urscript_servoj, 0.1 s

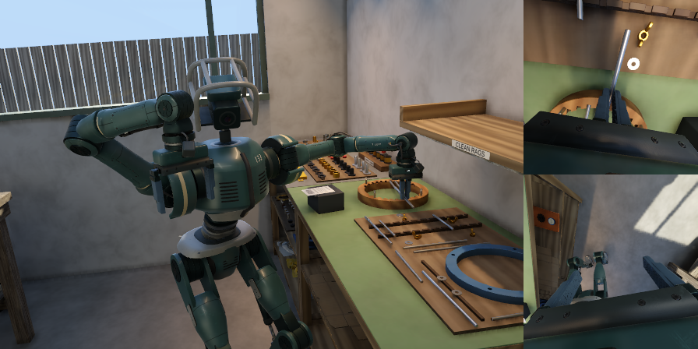R joints -14 133 38 94 -47 101 -152, 383 -323 315, 0 0 -100, 0 -100 0, 110. L joints 106 102 -97 95 -94 100 -43, 299 593 66, -2 2 -100, -59 -81 -1, 7. Torso joints 316. Base. Camera 1203 -693 623, -78 55 -28, 59 80 -7
servoj([-0.2485, 2.3196, 0.6589, 1.6367, -0.8131, 1.7678, -2.6480]) # right
rq_move(0) # right
servoj([1.8465, 1.7717, -1.6891, 1.6638, -1.6346, 1.7402, -0.7433]) # left
rq_move(239) # left
set_torso([0.316])
set_base([0.000, 0.000, 0.0000])

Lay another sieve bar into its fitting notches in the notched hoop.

servoj([-0.2487, 2.3187, 0.6583, 1.6374, -0.8137, 1.7673, -2.6479]) # right
servoj([1.8439, 1.8165, -1.6561, 1.5326, -1.6769, 1.7604, -0.9453]) # left
rq_move(255) # left
